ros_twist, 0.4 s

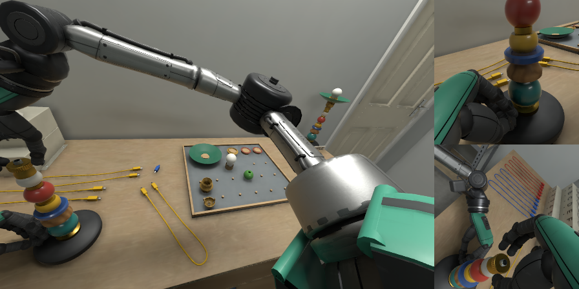R 526 46 256, 1 -2 -100, 37 93 -1, 33, tips 14 22 124, 24 71 125, 6 71 125, -10 41 63, -22 40 58. L 528 93 40, -20 -58 -79, -73 63 -27, 0, tips 14 -42 124, 22 -52 126, 4 -52 124, -12 -48 120, -28 -53 109. Base. Head -41 24. Camera 171 -61 474, 58 -60 -55, -64 -76 15

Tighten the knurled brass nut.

right_twist: {linear: {x: 0.000, y: 0.000, z: 0.003}, angular: {x: 0.02, y: 0.00, z: 1.76}}
right_gripper: {position: 0.033}
right_thumb: {thumb_x: 0.000, thumb_y: 0.000, thumb_z: 0.000}
right_index: {index_x: 0.000, index_y: 0.000, index_z: 0.000}
right_middle: {middle_x: 0.000, middle_y: 0.000, middle_z: 0.000}
right_ring: {ring_x: 0.000, ring_y: 0.000, ring_z: 0.002}
right_little: {little_x: -0.001, little_y: 0.000, little_z: 0.003}
left_twist: {linear: {x: 0.000, y: 0.000, z: 0.000}, angular: {x: 0.00, y: 0.00, z: 0.00}}
left_gripper: {position: 0.000}
left_thumb: {thumb_x: 0.000, thumb_y: 0.000, thumb_z: 0.000}
left_index: {index_x: 0.000, index_y: 0.000, index_z: 0.000}
left_middle: {middle_x: 0.000, middle_y: 0.000, middle_z: 0.000}
left_ring: {ring_x: 0.000, ring_y: 0.000, ring_z: 0.000}
left_little: {little_x: 0.000, little_y: 0.000, little_z: 0.000}
cmd_vel: {linear: {x: 0.000, y: 0.000}, angular: {z: 0.000}}
head: {pan: 0.00, tilt: 0.00}
